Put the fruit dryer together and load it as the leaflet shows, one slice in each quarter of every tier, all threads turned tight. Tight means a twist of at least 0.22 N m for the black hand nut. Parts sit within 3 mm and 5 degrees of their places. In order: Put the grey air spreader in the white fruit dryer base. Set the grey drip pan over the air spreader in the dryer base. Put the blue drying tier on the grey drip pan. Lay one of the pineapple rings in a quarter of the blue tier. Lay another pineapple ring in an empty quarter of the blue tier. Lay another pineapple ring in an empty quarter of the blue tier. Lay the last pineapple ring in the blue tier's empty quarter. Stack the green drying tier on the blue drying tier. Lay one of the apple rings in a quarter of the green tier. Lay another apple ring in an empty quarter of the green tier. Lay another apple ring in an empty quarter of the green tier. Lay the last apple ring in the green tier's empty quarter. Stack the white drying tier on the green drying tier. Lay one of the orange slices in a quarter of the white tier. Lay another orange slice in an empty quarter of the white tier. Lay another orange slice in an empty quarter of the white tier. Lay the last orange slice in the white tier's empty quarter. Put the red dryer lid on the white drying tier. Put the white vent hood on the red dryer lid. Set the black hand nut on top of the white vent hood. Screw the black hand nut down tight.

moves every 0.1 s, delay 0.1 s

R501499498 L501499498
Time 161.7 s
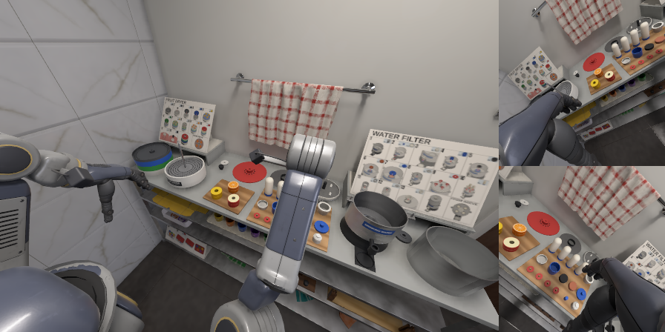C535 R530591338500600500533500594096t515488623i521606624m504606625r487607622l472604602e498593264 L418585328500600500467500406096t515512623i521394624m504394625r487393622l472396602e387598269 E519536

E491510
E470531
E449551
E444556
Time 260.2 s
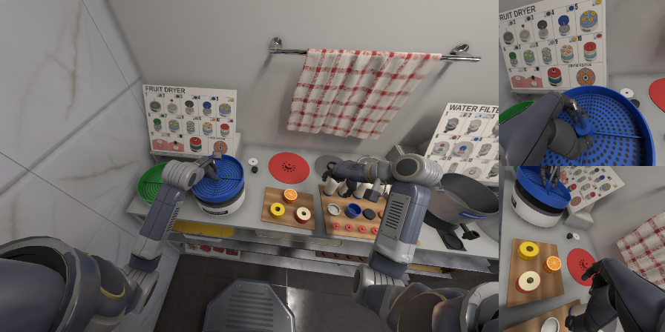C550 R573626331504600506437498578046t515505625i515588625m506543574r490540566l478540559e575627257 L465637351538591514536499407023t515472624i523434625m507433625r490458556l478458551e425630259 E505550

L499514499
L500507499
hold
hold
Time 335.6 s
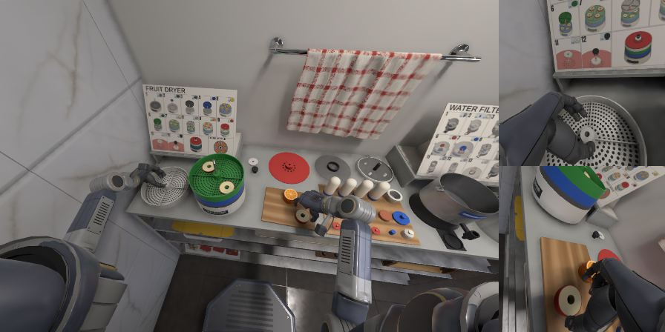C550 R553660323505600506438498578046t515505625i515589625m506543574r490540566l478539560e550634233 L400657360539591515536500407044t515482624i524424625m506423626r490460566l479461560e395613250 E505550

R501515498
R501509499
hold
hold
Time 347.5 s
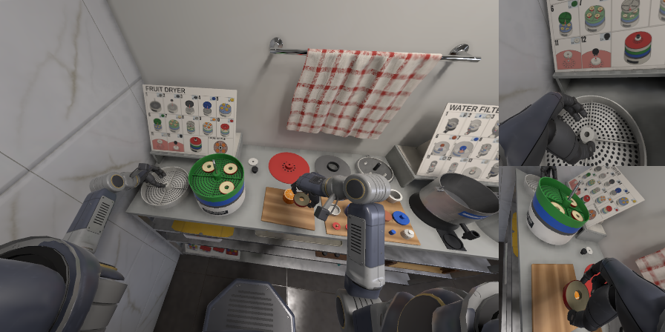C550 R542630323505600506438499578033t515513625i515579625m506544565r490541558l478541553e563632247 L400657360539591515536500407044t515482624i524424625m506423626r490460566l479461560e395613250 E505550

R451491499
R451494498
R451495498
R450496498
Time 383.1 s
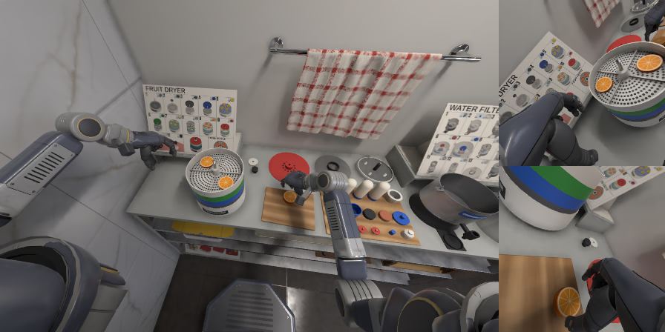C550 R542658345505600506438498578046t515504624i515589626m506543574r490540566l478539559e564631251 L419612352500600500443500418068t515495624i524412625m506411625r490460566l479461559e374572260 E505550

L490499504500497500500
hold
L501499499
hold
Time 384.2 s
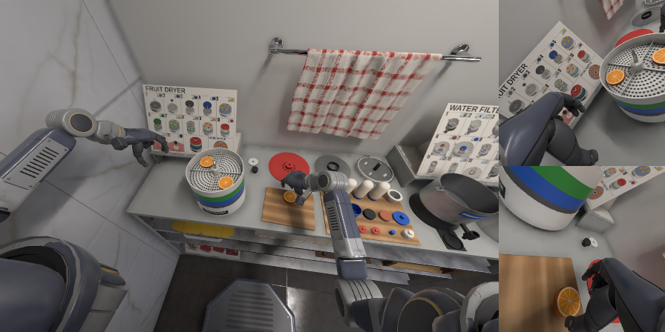C550 R542658346505600506438498578046t515504624i515589626m506543574r490540566l478539559e564631251 L414612355500600500448500415068t515495624i524412625m506411625r490460566l479461559e374572261 E505550

R502508498
R504516497
R504517498
R502514499 L501499499
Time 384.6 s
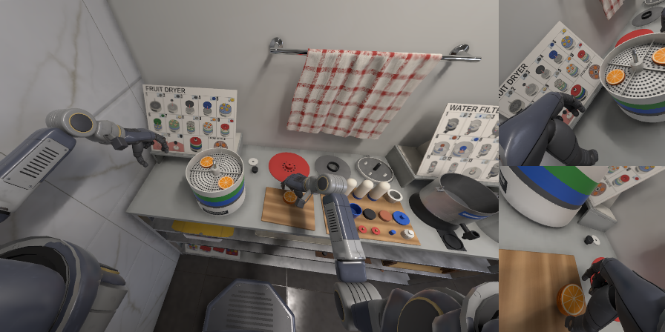C550 R543663345504600505438499578046t515504624i515589626m506543574r490540566l478539559e563632250 L414612355500600500448500415068t515495624i524412625m506411625r490460566l479461559e374572261 E505550

R501508499
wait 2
Rt500505500i501497500
Rt500506500i501490500
Ri500490500
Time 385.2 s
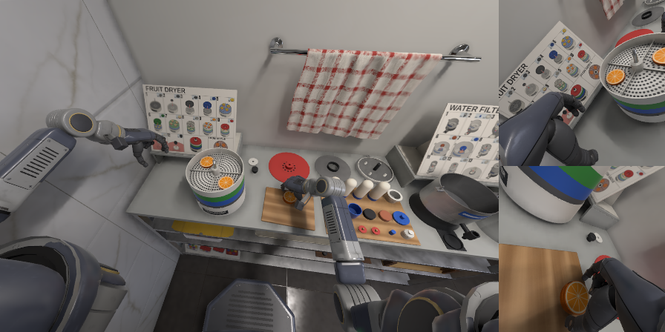C550 R543666345505600506438498578045t515505624i515588626m506543574r490540566l478539559e563632249 L414612355500600500448500415068t515495624i524412625m506411625r490460566l479461559e374572261 E505550

Rt500505500i500496500
Rt500505500i500498500
Rt499502500i500497499
Rt500505500i501491499m500500498r500500498l501501498
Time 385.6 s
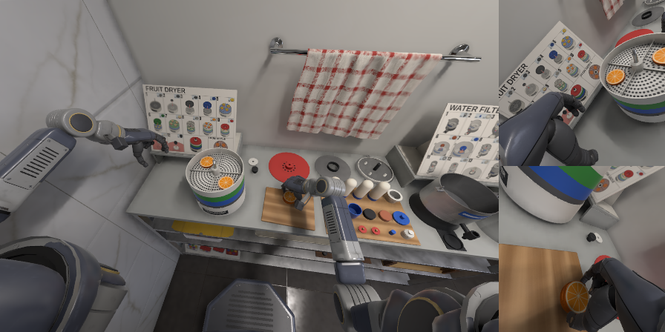C550 R543666345505600506438498578036t515511624i515581626m506543574r490540566l478539559e563632249 L414612355500600500448500415068t515495624i524412625m506411625r490460566l479461559e374572261 E505550

Rm500500497r500500497
Rt501507500i501492500m500500497l501501497
Rt501508500m500500497r500500497
Rm500500497r500500497l500500498
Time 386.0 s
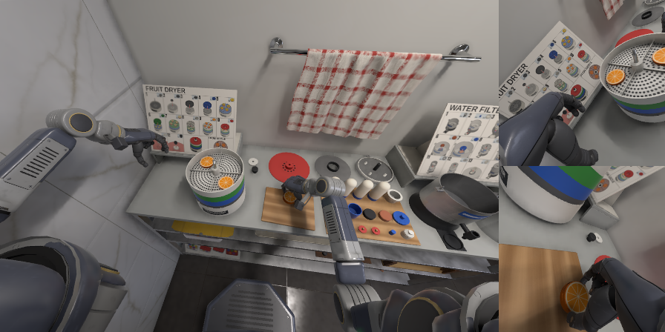C550 R543665345505600506438498578035t515511624i516577625m506543571r490540563l479540557e563632249 L414612355500600500448500415068t515495624i524412625m506411625r490460566l479461559e374572261 E505550

Ri500493499m500500497l500500498
Rm500500497r500500497l500500498
R500498499
R500489499m500500497r500501498l500501498
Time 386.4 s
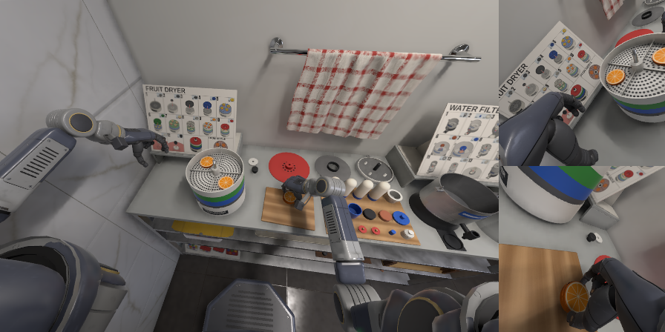C550 R543665345505600506438498578034t515511625i515577625m506543567r490540560l478540554e563632249 L414612355500600500448500415068t515495624i524412625m506411625r490460566l479461559e374572261 E505550

R501478499
R501465499
R501455499m500501499r500501499
R501450499e516492522
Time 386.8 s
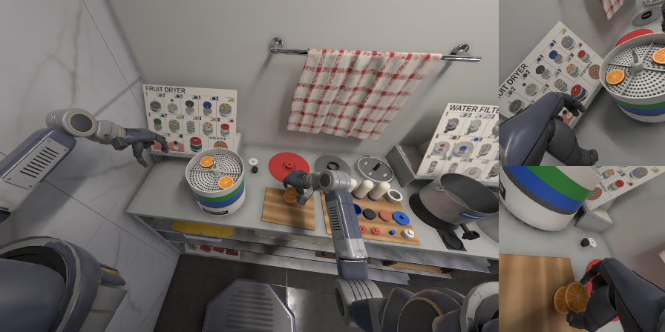C550 R543654345505600506438498578034t516511625i515577625m506543565r490541559l478541553e564631251 L414612355500600500448500415068t515495624i524412625m506411625r490460566l479461559e374572261 E505550

R499449499
R494450501
R487451503
R478457505
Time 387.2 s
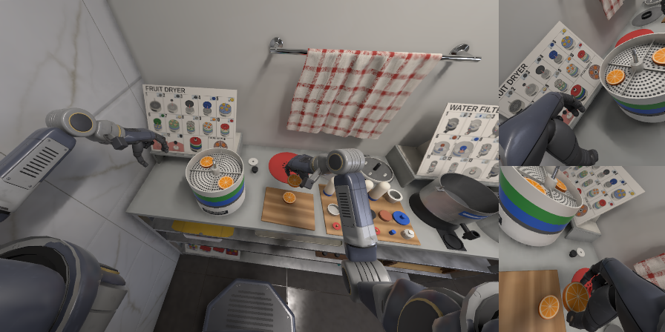C550 R541631346505600506438498578034t516511625i515577625m506544564r490542558l478541553e570627262 L414611355500600500448500415068t515495624i524412625m506411625r490460566l479461559e374572261 E505550

R468464507
R460473509
R456481511
R453488511
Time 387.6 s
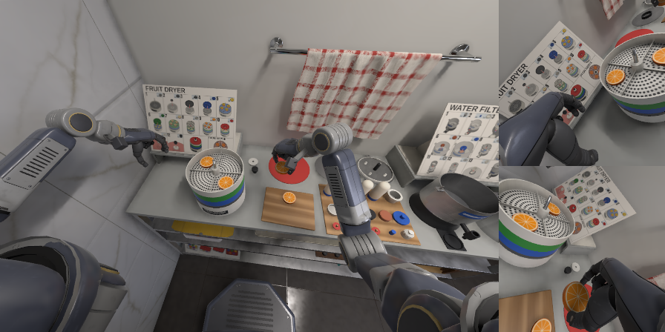C550 R526617350505600505438499578034t516511625i515577625m506544564r490542558l478541553e570619277 L414611355500600500448500415068t515495624i524412625m506411625r490460566l479461559e374572261 E505550

R452491511
R452493511
R452493512
R452495512
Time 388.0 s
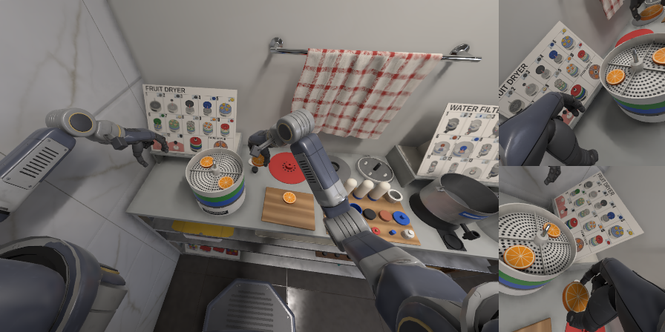C550 R504613355505600505438499578034t516511625i515577625m506544564r490542558l478541553e562612289 L414611355500600500448500415068t515495624i524412625m506411625r490460566l479461559e374572261 E505550

R452498511e476482517
R455504510
R460511510
R475523506
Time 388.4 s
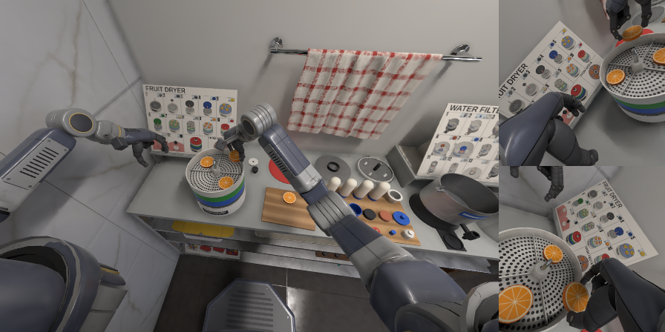C550 R484614361505600505438499578034t516511625i515577625m506544564r490542558l478541553e551604296 L414612354500600500448500415068t515495624i524412625m506411625r490460566l479461559e374572261 E505550

R491532501
R500529499
R502519499
R502509499
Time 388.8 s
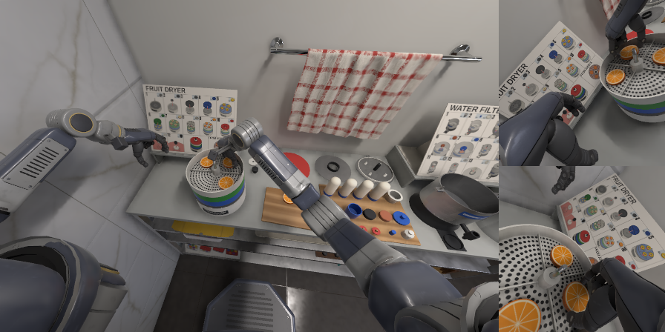C550 R479626362505600505438499578034t516511625i515577625m506544564r490542558l478541553e547607294 L414612354500600500448500415068t515495624i524412625m506411625r490460566l479461559e374572261 E505550

hold
hold
hold
hold
hold
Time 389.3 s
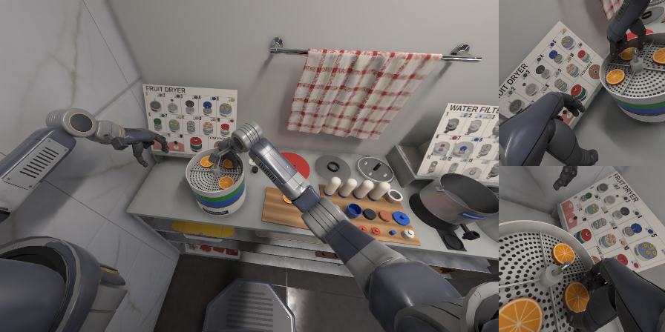C550 R479627362504600506438498578034t516511625i515577625m506544564r490542558l478541553e548608293 L414612354500600500448500415068t515495624i524412625m506411625r490460566l479461559e374572261 E505550

R502499499
hold
R502499498
hold
hold
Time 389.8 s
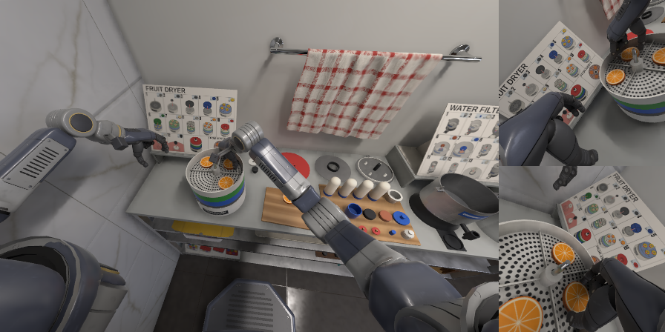C550 R479627362504600506438498578034t516511625i515577625m506544564r490542558l478541553e548608293 L414612354500600500448500415068t515495624i524412625m506411625r490460566l479461559e374572261 E505550

hold
R500499499
R499499499
hold
hold
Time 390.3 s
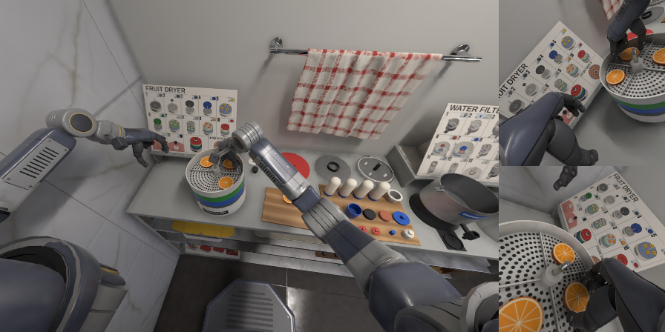C550 R479627362504600506438498578034t516511625i515577625m506544564r490542558l478541553e548608293 L414612354500600500448500415068t515495624i524412625m506411625r490460566l479461559e374572261 E505550

hold
Rt499504500i500497500
R501500499t500501500i500499500
Rt500498500i500502500
Rt500497500i500503500
Rt500496500i500504500
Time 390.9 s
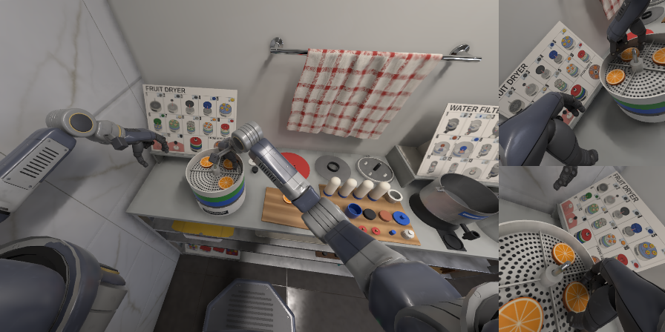C550 R479628362504600506438498578036t515510625i515578625m506544564r490542558l478541553e548608293 L414612354500600500448500415068t515495624i524412625m506411625r490460566l479461559e374572261 E505550

Rt500493500i500509500m500500502r500500502l500500502
Rt500496500m500499506r500500503
Ri500506500m500499507r500500504l501498503
Rm500500506r500500504l501498503
